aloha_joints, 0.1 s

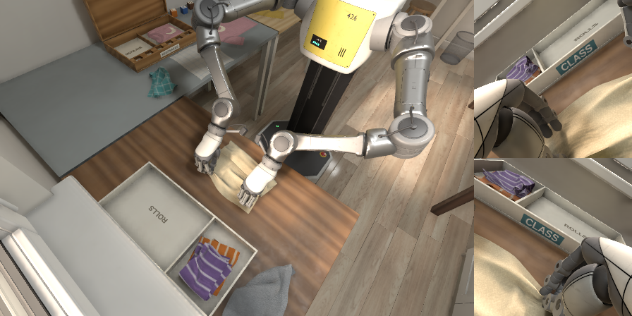R joints 82 38 -106 88 38 -45 104, 763 -68 17, 5 10 -99, 100 -1 5, 0, tips 18 48 132, 26 59 136, 7 58 135, -11 53 131. L joints 68 40 -85 92 32 -60 86, 753 104 18, 7 0 -100, -100 0 -7, 30, tips 15 -27 134, 25 -73 135, 7 -73 135, -11 -74 132. Torso joints 679. Base. Camera 1082 261 774, -46 -31 -83, -63 77 6
[1.193, 0.703, -1.492, 1.604, 0.563, -1.056, 1.506, 0.29, 0.015, -0.027, 0.134, 0.025, -0.073, 0.135, 0.007, -0.073, 0.135, -0.011, -0.074, 0.132, 1.435, 0.659, -1.849, 1.543, 0.659, -0.794, 1.811, 0.00, 0.018, 0.048, 0.132, 0.026, 0.059, 0.136, 0.007, 0.058, 0.135, -0.011, 0.053, 0.131, 0.679, 0.000, 0.000, 0.000]

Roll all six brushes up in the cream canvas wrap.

[1.186, 0.700, -1.495, 1.599, 0.549, -1.051, 1.512, 0.26, 0.015, -0.032, 0.133, 0.025, -0.072, 0.135, 0.007, -0.072, 0.135, -0.011, -0.069, 0.132, 1.436, 0.659, -1.849, 1.542, 0.661, -0.793, 1.809, 0.00, 0.020, 0.067, 0.123, 0.022, 0.044, 0.130, 0.006, 0.052, 0.132, -0.011, 0.053, 0.131, 0.678, 0.000, 0.000, 0.000]
